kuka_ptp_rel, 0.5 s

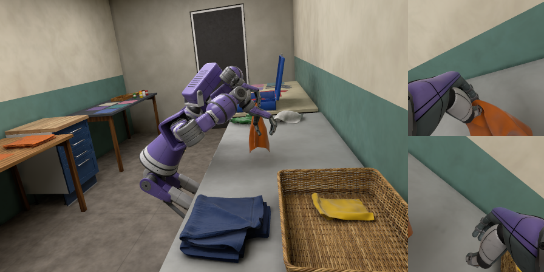R joints 150 68 -84 115 -98 82 -137, 529 -257 203, 5 0 -100, 99 9 5, 35, tips 15 22 124, 21 72 125, 4 72 125, -13 73 121. L joints 160 13 -77 102 81 -114 109, 479 -26 288, 16 -5 -99, -90 -42 -12, 0, tips 17 -44 122, 21 -58 125, 4 -57 124, -12 -54 121. Torso joints 254. Base. Camera 561 -1602 608, -23 93 -28, 97 20 -12

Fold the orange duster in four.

R: GRIP(34.8)
L: PTP_REL {A1 -2.22, A2 2.91, A3 -0.47, A4 5.60, A5 -0.66, A6 0.25, A7 2.59}
L: GRIP(0.6)
